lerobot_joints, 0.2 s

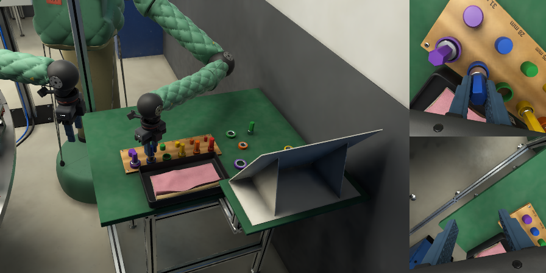R joints 86 15 -90 90 86 -89 -8, 776 136 1012, 0 0 -100, -99 12 0, 59. L joints 34 54 -41 110 62 -98 84, 694 373 852, 0 -1 -100, -69 72 -1, 20. Torso joints 725. Base. Camera 1693 437 1771, -76 10 -64, 7 99 7
{"right_j1.pos": 86.0, "right_j2.pos": 14.6, "right_j3.pos": -89.8, "right_j4.pos": 89.9, "right_j5.pos": 85.6, "right_j6.pos": -88.6, "right_j7.pos": -7.9, "right_grip.pos": 54, "left_j1.pos": 34.2, "left_j2.pos": 54.0, "left_j3.pos": -41.2, "left_j4.pos": 109.8, "left_j5.pos": 62.0, "left_j6.pos": -97.9, "left_j7.pos": 83.7, "left_grip.pos": 18, "t1.pos": 725.4, "forward.pos": 0.0, "left.pos": 0.0, "turn_left.pos": 0.0}

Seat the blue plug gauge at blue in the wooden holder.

{"right_j1.pos": 86.0, "right_j2.pos": 14.6, "right_j3.pos": -89.8, "right_j4.pos": 89.9, "right_j5.pos": 85.6, "right_j6.pos": -88.6, "right_j7.pos": -7.9, "right_grip.pos": 54, "left_j1.pos": 33.9, "left_j2.pos": 54.0, "left_j3.pos": -41.2, "left_j4.pos": 109.5, "left_j5.pos": 61.7, "left_j6.pos": -97.5, "left_j7.pos": 83.5, "left_grip.pos": 10, "t1.pos": 725.5, "forward.pos": 0.0, "left.pos": 0.0, "turn_left.pos": 0.0}
